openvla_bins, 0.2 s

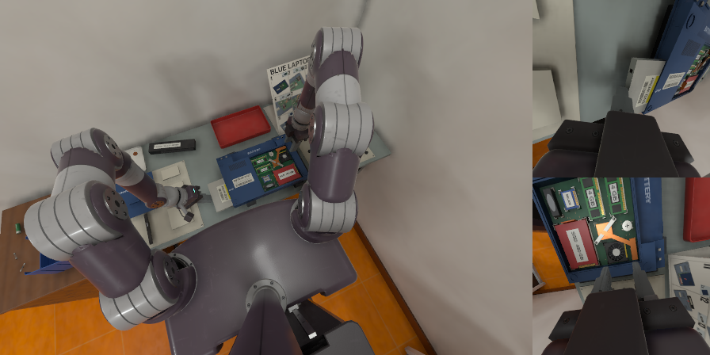R 102 -139 886, -17 47 87, -39 -84 38, 40. L -234 86 858, 53 13 84, 75 -53 -40, 0. Base. Camera 864, 0 -40 -91

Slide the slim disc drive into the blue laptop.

165 114 132 132 136 124 109 148 121 131 128 128 128 1 128 128 128
